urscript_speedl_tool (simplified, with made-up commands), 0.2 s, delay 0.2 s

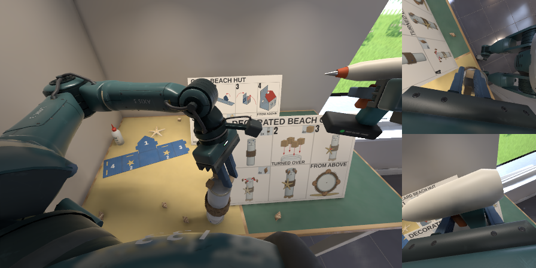R 362 171 307, 17 43 89, 98 0 -19, 55. L 70 345 212, 35 90 -25, -56 -1 -83, 22. Base. Camera 564, 0 69 73, 100 0 0

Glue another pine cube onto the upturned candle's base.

right: speedl(in_tool([0.000, 0.000, 0.000, 0.00, 0.00, 0.00]), a=5)
right: rq_move(133)
left: speedl(in_tool([0.025, -0.012, -0.089, 0.06, -0.19, -0.56]), a=5)
left: rq_move(204)
set_base([0.000, 0.000, 0.00])
